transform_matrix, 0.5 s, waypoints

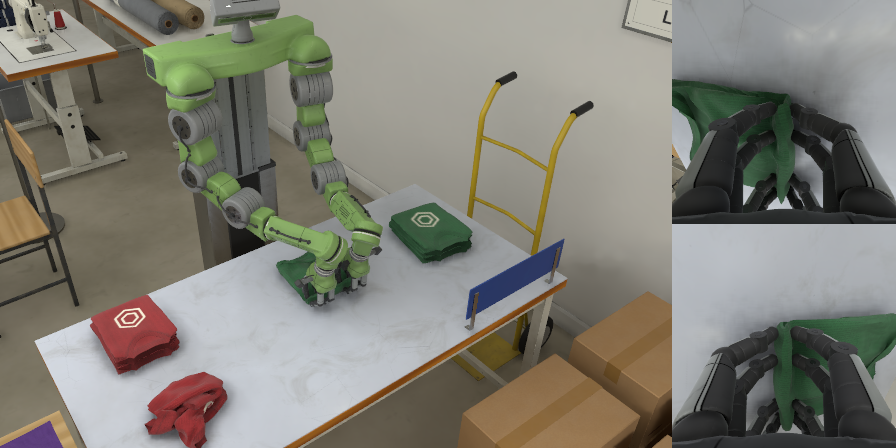R 426 -41 19, -34 0 -94, -94 2 34, 12, tips 19 -13 147, 18 15 147, -18 16 147, -18 -15 147. L 429 80 19, -35 0 -94, 94 -3 -35, 12, tips 18 12 147, 18 -16 147, -18 -17 146, -18 16 146. Base. Camera 1675 -876 1322, -66 49 -57, 59 80 -1
right matrix: -0.025 -0.941 -0.338 0.426 -1.000 0.025 0.005 -0.041 0.004 0.338 -0.941 0.019; gripper: 0.012; thumb: 0.019 -0.013 0.147; index: 0.018 0.015 0.147; middle: -0.018 0.016 0.147; ring: -0.018 -0.015 0.147
left matrix: 0.030 0.936 -0.351 0.429 0.999 -0.032 0.000 0.080 -0.011 -0.350 -0.937 0.019; gripper: 0.012; thumb: 0.018 0.012 0.147; index: 0.018 -0.016 0.147; middle: -0.018 -0.017 0.146; ring: -0.018 0.016 0.146
base: 0.000 0.000 0.000

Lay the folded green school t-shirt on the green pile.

right matrix: -0.025 -0.928 -0.372 0.423 -1.000 0.027 -0.001 -0.041 0.011 0.372 -0.928 0.018; gripper: 0.000; thumb: 0.019 -0.003 0.146; index: 0.018 0.009 0.146; middle: -0.018 0.005 0.146; ring: -0.018 -0.005 0.146
left matrix: 0.030 0.926 -0.377 0.426 0.999 -0.032 0.002 0.080 -0.011 -0.377 -0.926 0.017; gripper: 0.000; thumb: 0.018 0.009 0.146; index: 0.018 -0.013 0.147; middle: -0.018 -0.010 0.146; ring: -0.018 0.010 0.146
